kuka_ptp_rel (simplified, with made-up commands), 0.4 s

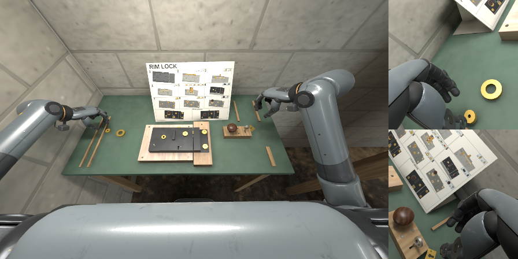R joints 1 41 8 134 52 -90 2, 481 -294 1040, 0 0 -100, 90 44 0, 28, tips 17 25 124, 26 69 125, 6 70 124, -13 41 67. L joints -9 70 3 104 86 -55 -28, 502 459 929, 1 0 -100, -86 52 -1, 32, tips 17 -22 124, 26 -71 125, 6 -71 125, -13 -40 67. Torso joints 713. Base. Camera 120 0 1454, 55 -1 -84, -1 -100 0

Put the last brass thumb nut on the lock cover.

R: PTP_REL {A1 0.13, A2 0.03, A3 -0.17, A4 -0.04, A5 -0.09, A6 -0.01, A7 0.11}
R: GRIP(28.2)
L: PTP_REL {A1 1.92, A2 -2.40, A3 -3.27, A4 -3.49, A5 -1.08, A6 1.41, A7 -2.76}
L: GRIP(32.3)
